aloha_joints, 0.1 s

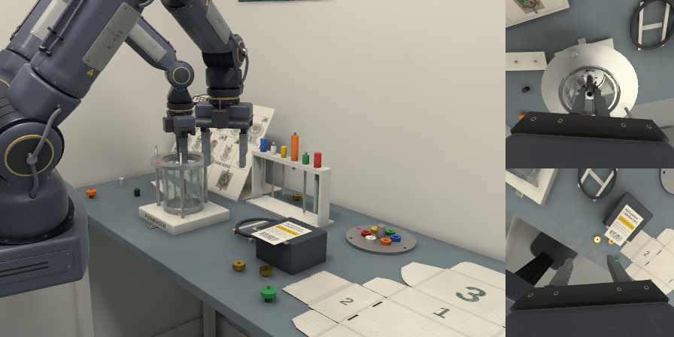R joints -8 36 16 98 -33 60 -9, 462 -93 1003, 0 0 -100, 77 -64 0, 65. L joints -5 39 -8 97 -21 45 6, 491 223 929, 0 0 -100, -13 -99 0, 15. Torso joints 567. Base. Camera -10 -1057 1290, 47 84 -27, 87 -49 0
[-0.087, 0.677, -0.146, 1.698, -0.367, 0.792, 0.104, 0.14, -0.135, 0.627, 0.279, 1.706, -0.575, 1.043, -0.154, 0.59, 0.567, 0.000, 0.000, 0.000]

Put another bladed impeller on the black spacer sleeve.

[-0.077, 0.708, -0.152, 1.704, -0.372, 0.753, 0.106, 0.00, -0.134, 0.627, 0.279, 1.706, -0.576, 1.043, -0.154, 0.59, 0.567, 0.000, 0.000, 0.000]
